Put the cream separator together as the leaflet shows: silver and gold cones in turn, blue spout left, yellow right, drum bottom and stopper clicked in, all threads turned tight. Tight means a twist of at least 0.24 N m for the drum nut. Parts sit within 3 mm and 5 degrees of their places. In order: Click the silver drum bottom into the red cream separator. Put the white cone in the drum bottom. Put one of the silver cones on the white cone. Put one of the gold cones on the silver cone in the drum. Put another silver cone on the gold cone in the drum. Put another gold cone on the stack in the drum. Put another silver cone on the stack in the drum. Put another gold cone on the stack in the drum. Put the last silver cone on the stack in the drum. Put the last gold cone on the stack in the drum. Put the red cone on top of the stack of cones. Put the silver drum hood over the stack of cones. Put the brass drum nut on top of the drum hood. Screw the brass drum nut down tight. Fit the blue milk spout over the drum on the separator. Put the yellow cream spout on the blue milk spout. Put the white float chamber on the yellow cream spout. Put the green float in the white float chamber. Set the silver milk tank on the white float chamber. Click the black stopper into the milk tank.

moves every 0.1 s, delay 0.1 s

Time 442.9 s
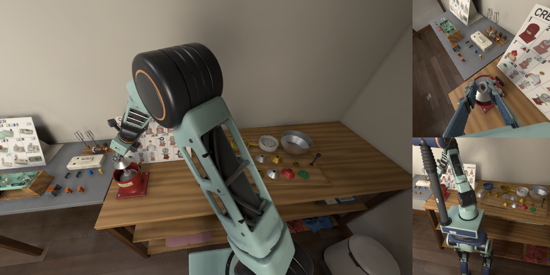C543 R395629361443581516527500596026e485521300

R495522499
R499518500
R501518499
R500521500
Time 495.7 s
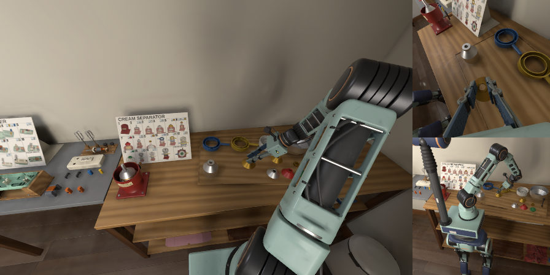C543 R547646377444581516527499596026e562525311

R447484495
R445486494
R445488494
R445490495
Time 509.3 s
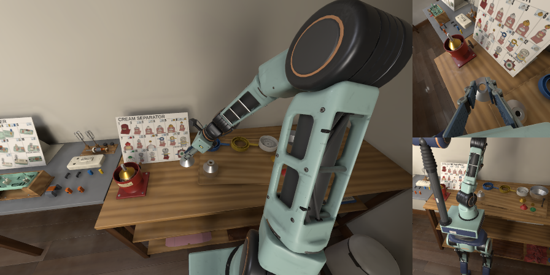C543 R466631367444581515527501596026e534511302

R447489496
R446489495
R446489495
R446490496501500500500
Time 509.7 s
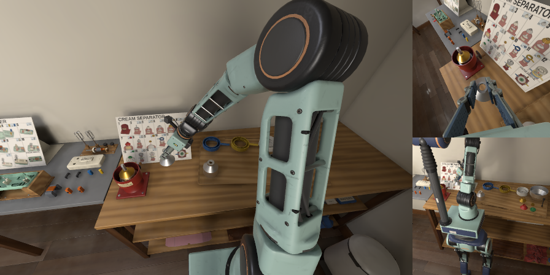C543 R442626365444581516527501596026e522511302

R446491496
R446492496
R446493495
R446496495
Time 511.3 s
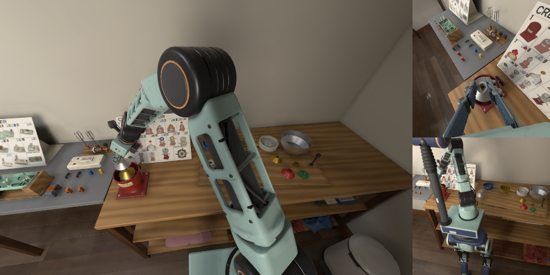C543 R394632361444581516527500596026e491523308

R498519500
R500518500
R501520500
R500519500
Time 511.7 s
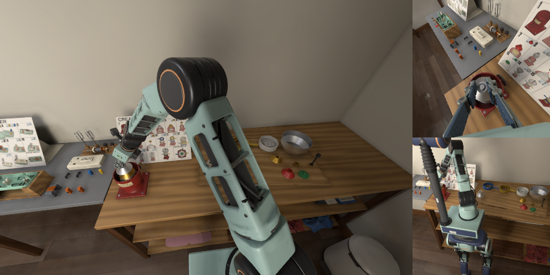C543 R394641361444581516527500596026e489527313

R500516499
R501509500
R500503500
hold
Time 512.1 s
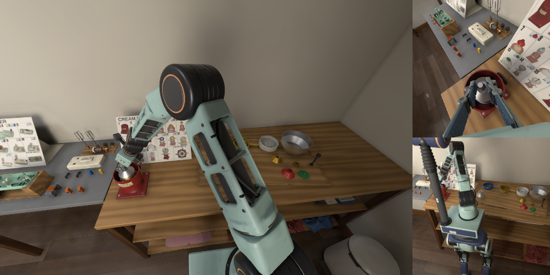C543 R394645361444581516527500596026e489530315

hold
R500500500500500500513
hold
hold
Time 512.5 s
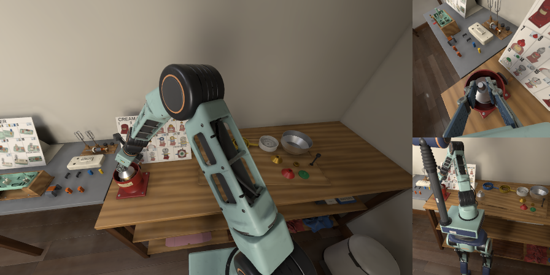C543 R394645361444581516527500596035e489530315

hold
hold
hold
R502487501
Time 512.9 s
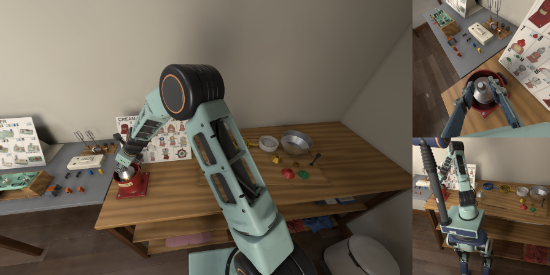C543 R394645361444581516527500596040e489530315

R506474502e510486489
R519466503500501500500
R532466506500503500500
R543475509500503500500
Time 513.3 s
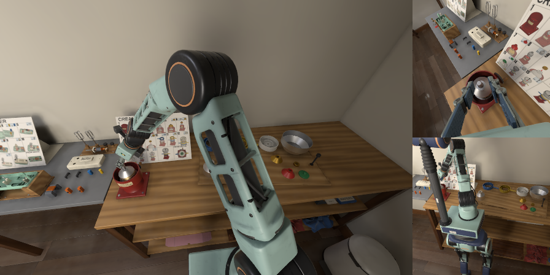C543 R402632362444581517529500596040e496521309

R551488511500503500500
R554500512499503500500
R555506512499504500500
R555509511500504500500
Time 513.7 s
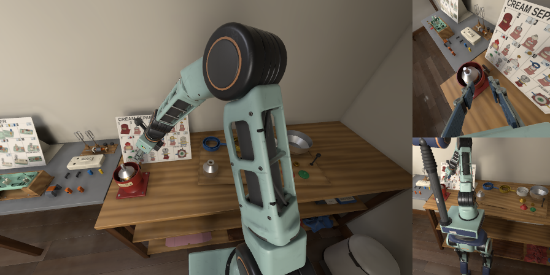C543 R425630368445581520534500594040e513516308

R554510511500504500500
R554511511499503499500
R554511511499503499500e537503505
R554511511500504500500e540504505
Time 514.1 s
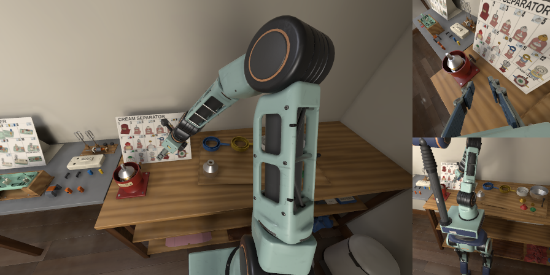C543 R448635372446581523539500592040e529516310

R555511512500504500500e537505502
R554511511499504500500
R554511511500504500500
R553511511500503500500
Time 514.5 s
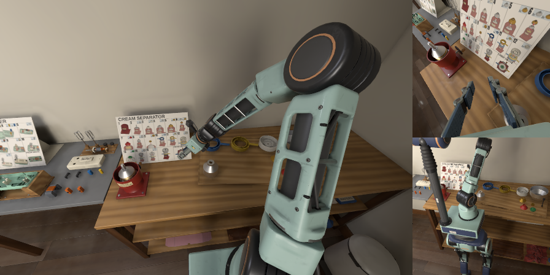C543 R472639378447581527545500589040e545519310

R554511511500504500500
R553511511500504500500
R554511511500504499500
R554511512499504499500
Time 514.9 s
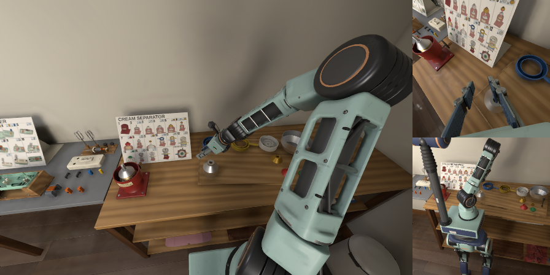C543 R496644383449581530550500587040e558522309

R554511512499504500500
R555510512500504500500
R555510511500504500500e525512497
R554511511500504500500
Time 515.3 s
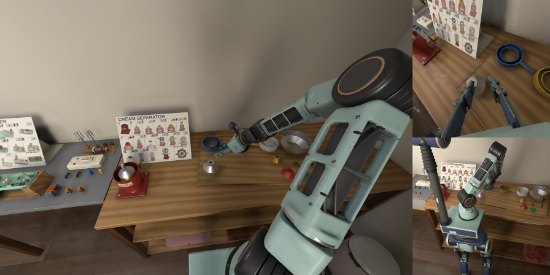C543 R520649388450581532555501584040e568527308

R554512512500504499500
R554511512500504499500
R554510511500504500500
R555510511501504500500
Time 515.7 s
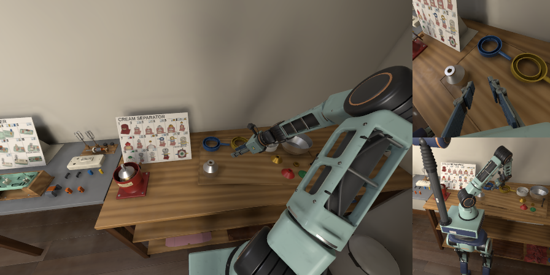C543 R544654393452581535559501580040e576533308

R554511512501504499500
R554511512500504499500e518520501
R554511512500505500500
R556511511500505500500
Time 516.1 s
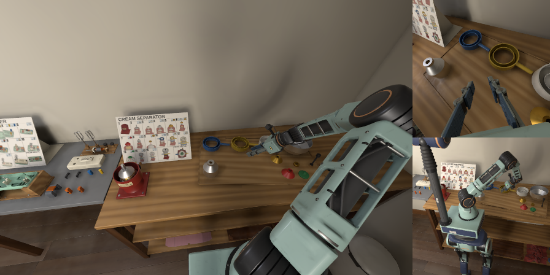C543 R567658398455581537564501577040e584542309

R554511511500504500500
R553512512500504499500
R553513512501504499500
R553514511501504499500
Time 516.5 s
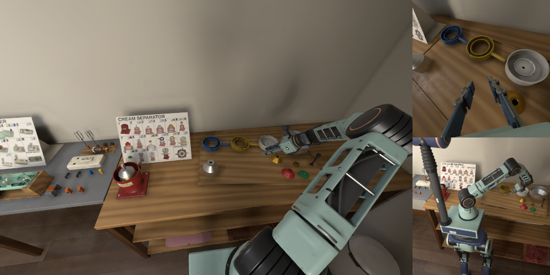C543 R591663403457581540568501573040e590554312

R550517510500504500500
R537518508500503500500
R523517506501502499500
R510509503
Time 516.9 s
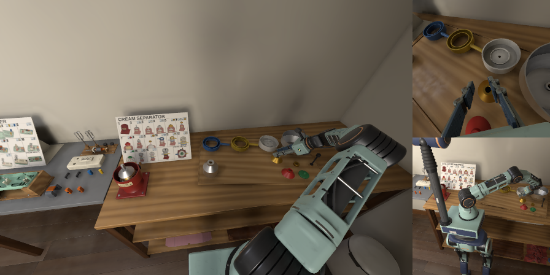C543 R607670406458581541571501571040e594568315

hold
hold
R500500500500501500500
R500500500
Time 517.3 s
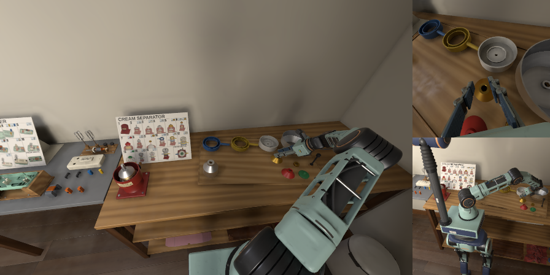C543 R608671406459581542571500570040e595569315

R500500500500500500492
R501504500
R502508500
R502509500
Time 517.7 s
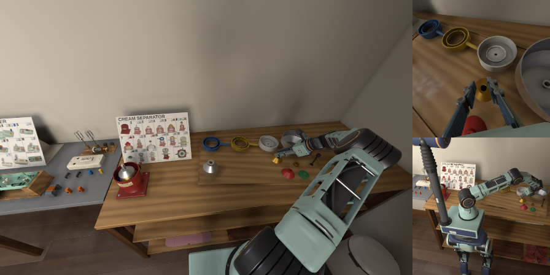C543 R609673406459581542571500570032e595570315

R501507500
hold
hold
R500500500500500500491
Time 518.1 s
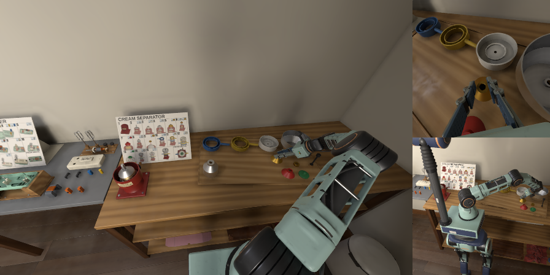C543 R609675406459581542571500570032e595572315

hold
hold
hold
hold
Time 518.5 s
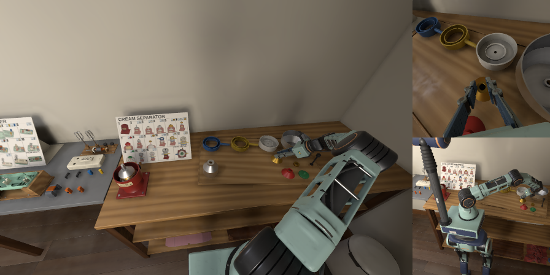C543 R609675406459581542571500570027e595572315

R500500500500500500494
hold
hold
R497488500
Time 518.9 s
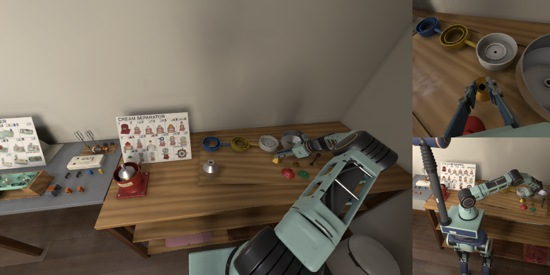C543 R609675406459581542571500570026e595572315

R491476498
R478466495500499500500e494463491
R465465493499497500500e490458489
R456469491499496500500
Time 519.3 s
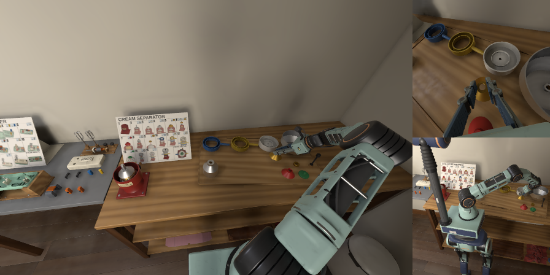C543 R600662405459581542570499571026e592557312

R451475490500496500500
R448479489500496501500
R448482489499495501500
R446485489499495501500
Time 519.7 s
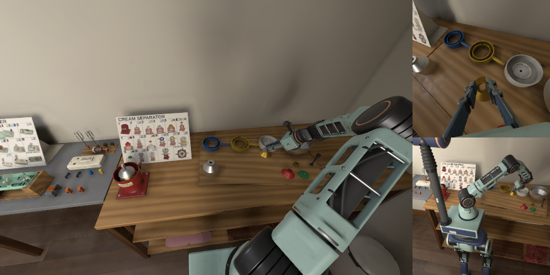C543 R578653400456581539566499575026e584541308

R446487489500496501500
R446488489500496500500
R446489488499496500500e483481495
R446489489499496501500
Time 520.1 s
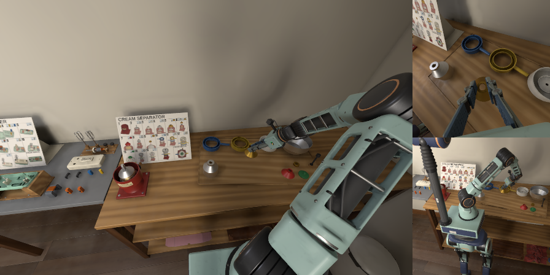C543 R555648395455581536562500578026e576531305

R447489489500496501500
R446490488500495500500
R446490488500495500500
R446490489500496501500
